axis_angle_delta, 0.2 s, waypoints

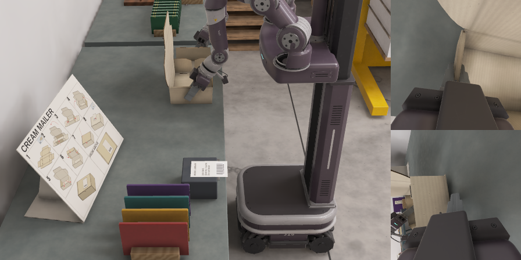R 431 -257 26, 57 53 -63, -2 -75 -66, 0. L 439 93 38, 56 -1 -83, -2 -100 0, 13. Base. Camera 357 1808 1103, 3 -81 -58, -100 -1 -3

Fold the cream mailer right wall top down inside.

right position: 0.0 0.4 0.0; rotation: -0.72 0.56 -0.41 0.2; gripper: 0.0
left position: 0.0 0.1 -0.2; rotation: -0.93 0.06 0.37 0.5; gripper: 0.0
base: 0.0 0.0 0.0
